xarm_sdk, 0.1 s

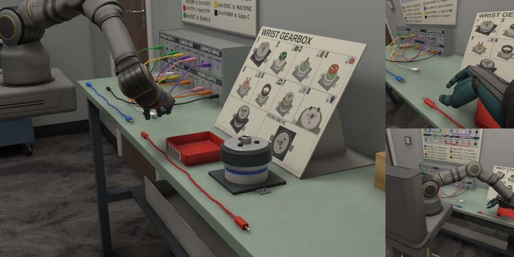R 332 -309 870, -9 67 -74, 98 18 4, 11, tips 13 22 104, 13 56 105, 6 37 62. Base. Camera -45 -1522 1224, 35 89 -30, 93 -38 -4
arm.set_servo_cartesian([332.0, -308.7, 870.4, 177.1, -42.5, 102.3])
arm.set_gripper_position(120)
arm.move_thumb(13.2, 22.4, 104.1)
arm.move_index(12.5, 56.0, 105.0)
arm.move_middle(5.7, 36.8, 61.9)
base.move(0.0, 0.0, 0.0)

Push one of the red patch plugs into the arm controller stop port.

arm.set_servo_cartesian([324.5, -316.8, 847.0, 176.3, -48.4, 95.5])
arm.set_gripper_position(124)
arm.move_thumb(13.2, 22.3, 104.4)
arm.move_index(12.6, 56.5, 105.2)
arm.move_middle(5.2, 37.0, 61.5)
base.move(0.1, 0.0, 0.0)
